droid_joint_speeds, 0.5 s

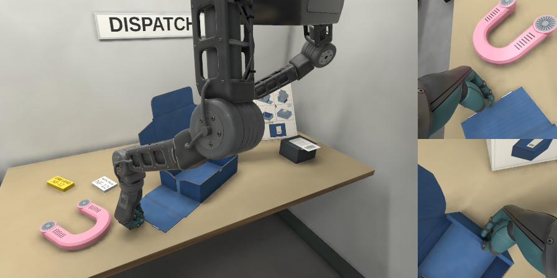R joints -6 42 -50 100 30 -49 130, 271 -135 81, 2 79 -62, 13 -61 -78, 9, tips 15 34 124, 24 58 125, 6 59 125, -10 41 66. L joints -21 12 -2 87 5 -66 96, 276 302 15, 2 -51 -86, 4 -86 51, 0, tips 15 -41 124, 23 -50 125, 6 -51 125, -10 -41 60. Torso joints 625. Base. Camera -262 647 577, 55 -72 -43, -79 -61 0

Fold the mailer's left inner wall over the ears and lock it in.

[0.00, 0.00, 0.00, 0.00, 0.00, 0.00, 0.00, 1.00, 0.001, 0.003, 0.001, 0.000, 0.000, 0.000, 0.000, 0.000, 0.000, 0.000, 0.000, 0.000, 0.01, 0.04, -0.13, 0.01, 0.00, -0.01, 0.13, 1.00, 0.000, 0.000, 0.000, 0.000, 0.000, 0.000, 0.000, 0.000, 0.000, 0.000, 0.000, 0.000, 0.001, 0.000, 0.000, 0.000]
